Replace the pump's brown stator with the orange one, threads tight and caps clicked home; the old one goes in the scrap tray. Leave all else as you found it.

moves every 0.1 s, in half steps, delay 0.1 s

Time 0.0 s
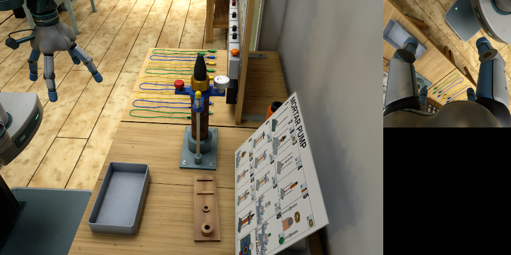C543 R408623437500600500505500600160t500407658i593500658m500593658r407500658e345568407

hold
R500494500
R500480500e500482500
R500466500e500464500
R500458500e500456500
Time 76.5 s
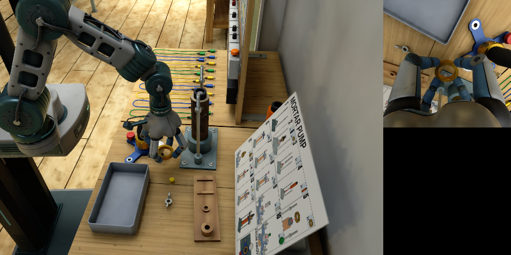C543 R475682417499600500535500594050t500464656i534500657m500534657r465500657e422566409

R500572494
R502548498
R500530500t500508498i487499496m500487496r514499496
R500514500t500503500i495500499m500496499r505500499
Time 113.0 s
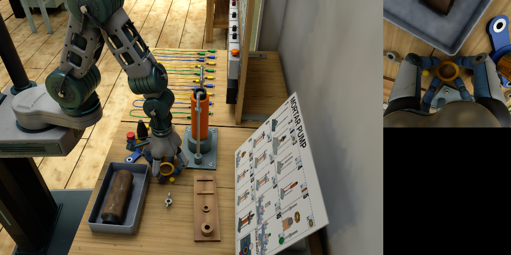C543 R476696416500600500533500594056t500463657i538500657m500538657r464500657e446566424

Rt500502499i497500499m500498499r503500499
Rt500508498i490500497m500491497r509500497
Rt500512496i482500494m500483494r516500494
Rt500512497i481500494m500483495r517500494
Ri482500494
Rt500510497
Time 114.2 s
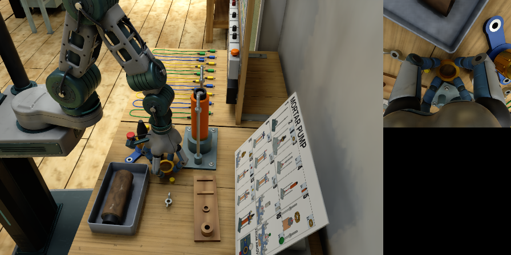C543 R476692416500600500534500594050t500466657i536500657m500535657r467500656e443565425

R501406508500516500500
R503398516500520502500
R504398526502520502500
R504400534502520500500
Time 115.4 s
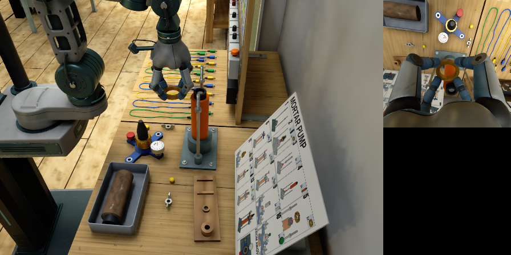C543 R486632439500600500571500571050t500466657i536500657m500535657r467500656e415558444

R579446513500516500500
R574458509500510500500
R554480506
R536498502
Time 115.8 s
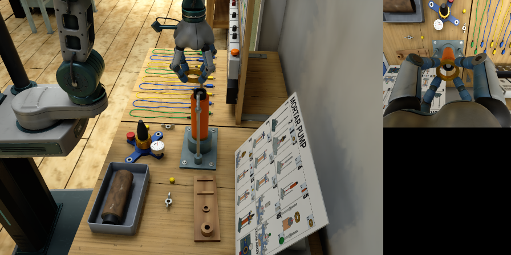C543 R500623441499600499576501565050t500466657i536500657m500535657r467500656e427559444

R518502501
hold
hold
hold
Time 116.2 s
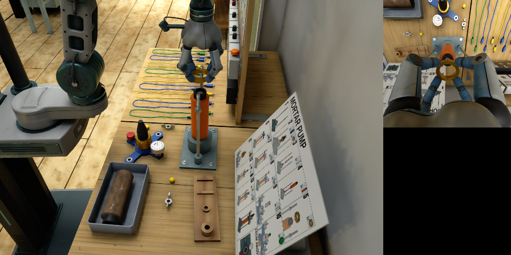C543 R503623441500600500576501565050t500466657i536500657m500535657r467500656e432560444

R498512500
R498528500
R498542500
R500552500
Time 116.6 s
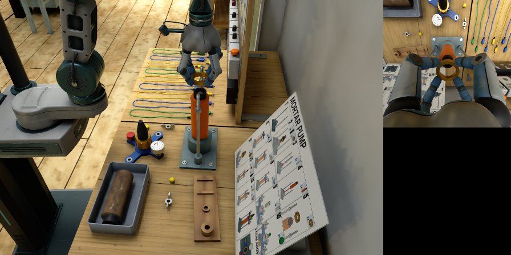C543 R503628441500600500576500565050t500466657i536500657m500535657r467500656e431560444

R500546500
R500534500
R498524500
R500522500
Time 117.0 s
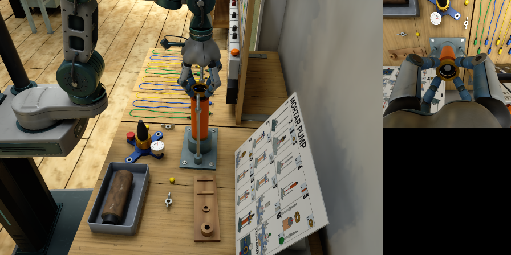C543 R503637441500600500576500565050t500466657i536500657m500535657r467500656e432560444

R500520500
R500518500t500508497i487500496m500488496r512500496
R498512500t500503499i496500499m500496499r504500499
Rt500499500i501500500m500501500r499500500
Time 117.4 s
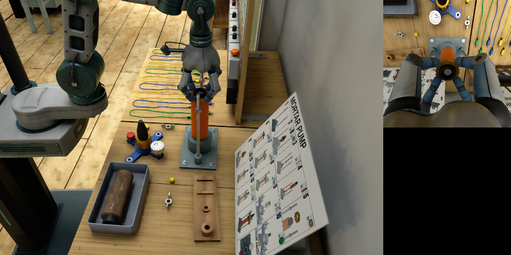C543 R503641442500600500576500565051t500466657i536500657m500535657r467500657e433560444

Rt500497500i503500500m500503500r497500500
Rt500495500i505500500m500505500r495500500
Rt500490500i509500500m500509500r489500500
Rt500492500i506500500m500507500r491500500
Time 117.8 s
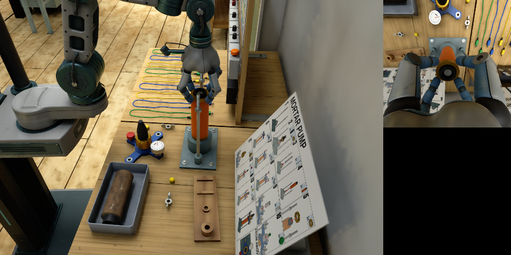C543 R503641441500600500576500565063t500459657i542500657m500541657r460500657e433560444

hold
Rt500499501m500502501
Ri500500501r499500501
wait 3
R500482500
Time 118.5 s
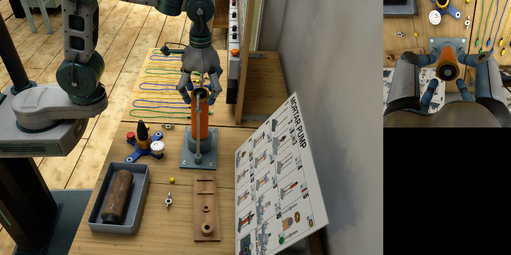C543 R503641441500600500576500565072t500454658i546500658m500546658r454500658e433560444

R500466500
R494454500500504500500
R482454503500508500500
R455468509500514500500
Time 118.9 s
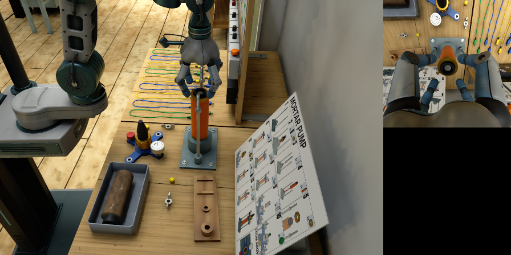C543 R502634442500600500577500563072t500454658i545500658m500546658r454500658e431560444

R429488513500522500500
R409508512500526500500
R401526509500528500500
R404542501502528502500
